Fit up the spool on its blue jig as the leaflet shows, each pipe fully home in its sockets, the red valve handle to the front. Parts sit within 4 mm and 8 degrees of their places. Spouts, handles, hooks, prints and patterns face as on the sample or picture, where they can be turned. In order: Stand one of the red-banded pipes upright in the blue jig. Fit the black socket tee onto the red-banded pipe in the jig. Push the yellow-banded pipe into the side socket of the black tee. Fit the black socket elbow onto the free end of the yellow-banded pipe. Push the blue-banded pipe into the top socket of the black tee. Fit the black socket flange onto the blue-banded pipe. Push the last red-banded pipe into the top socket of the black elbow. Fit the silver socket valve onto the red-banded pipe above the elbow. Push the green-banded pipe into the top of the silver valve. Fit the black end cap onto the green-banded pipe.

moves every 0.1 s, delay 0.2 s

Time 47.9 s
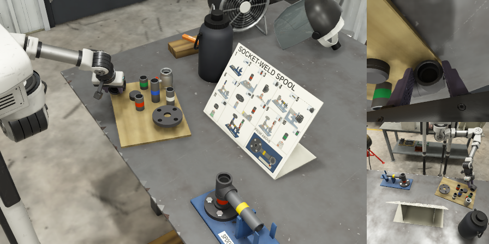C541 R433753589505587549400500510045e350668536

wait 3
R501490499
R502480497500499499500
R507469491500497497500
R512462481500495494500
R521464469499492491500
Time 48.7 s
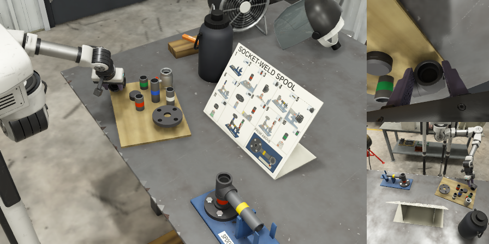C541 R434748588505587549400501508045e349666536

R529470458499489488500e501500501
R534477452499488486500
R535483450498487484500
R535485449497487484500
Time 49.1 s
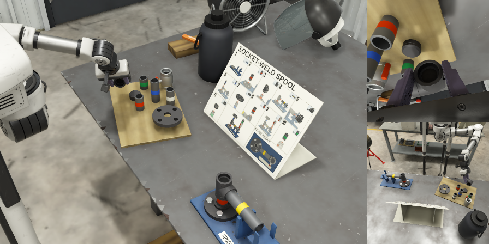C541 R444733573512587548401516495045e349661534

R536486448497487484500
R536486448496487484500e531516517
R536486449496487485500e536517520
R535486449496488485500
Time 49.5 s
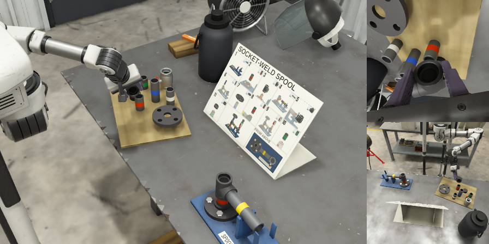C541 R459727550522585548411538474045e356666539

R535486448495488484500
R535487448494487484500
R535487449494487485500
R536487449494488485500e571495505
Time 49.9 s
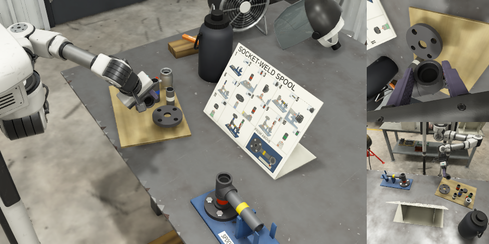C541 R474721527533582546429554455045e375672547

R536487448494488485500e572475499
R535487448493488484500e571465490
R535487448492488484500e570470483
R535488448492488485500e569470476
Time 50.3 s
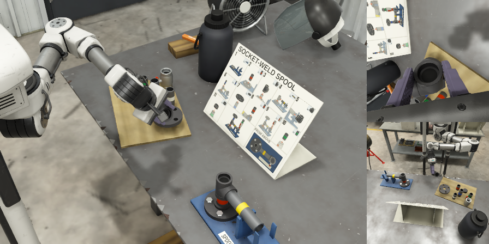C541 R490716504542579545452562438045e406669550

R535488448492488485500e566477472
R535488448491489485500e561481465
R535489448491489484500e557485462
R535489448490490484500e553497460
